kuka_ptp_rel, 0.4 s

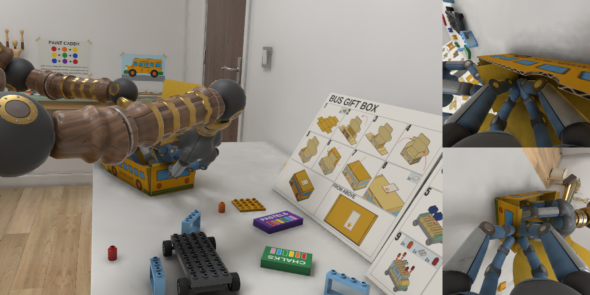R joints 67 48 -83 92 95 -79 -35, 656 -209 84, 1 76 -65, 59 52 62, 17, tips 0 -18 178, 18 2 178, 0 18 178, -18 -1 178. L joints 33 49 -92 94 65 -47 13, 653 -159 31, 15 -71 -69, -69 42 -58, 1, tips 0 14 181, 6 2 175, -8 -6 176, -15 7 180. Torso joints 322. Base. Camera 190 -1131 371, 53 82 -23, 84 -53 6

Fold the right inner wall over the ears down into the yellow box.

R: PTP_REL {A1 -0.31, A2 0.18, A3 0.07, A4 -0.29, A5 0.13, A6 -0.21, A7 -0.10}
R: GRIP(19.3)
R: SET_thumb({thumb_x 0.0, thumb_y -1.3, thumb_z 0.7})
R: SET_middle({middle_x 0.0, middle_y 1.3, middle_z 0.0})
R: SET_ring({ring_x -1.1, ring_y -0.3, ring_z 0.2})
L: PTP_REL {A1 -0.74, A2 -0.05, A3 0.32, A4 -0.35, A5 -0.28, A6 0.06, A7 0.35}
L: GRIP(0.0)
L: SET_thumb({thumb_x 0.0, thumb_y -4.4, thumb_z -2.9})
L: SET_index({index_x -6.7, index_y -1.2, index_z -4.4})
L: SET_middle({middle_x 1.6, middle_y 6.2, middle_z -3.9})
L: SET_ring({ring_x 7.3, ring_y 0.8, ring_z -4.9})
